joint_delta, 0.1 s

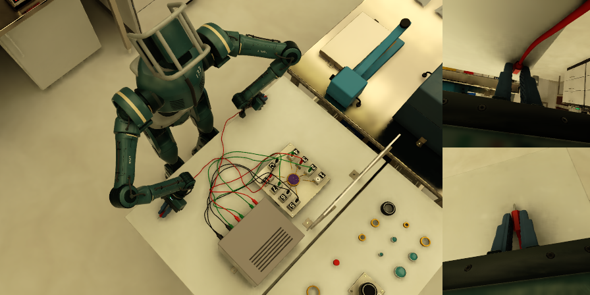R joints 76 48 -125 113 50 -101 -9, 322 -372 16, -1 -74 -67, -100 1 0, 12. L joints 76 46 -139 129 43 -103 8, 232 362 16, 8 73 -67, -99 10 -1, 12. Torso joints 491. Base. Camera 786 -447 1783, -27 25 -93, 69 72 -1

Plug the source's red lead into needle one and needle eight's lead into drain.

R502502501503501498499488 L503501502505503496500488 B500500500
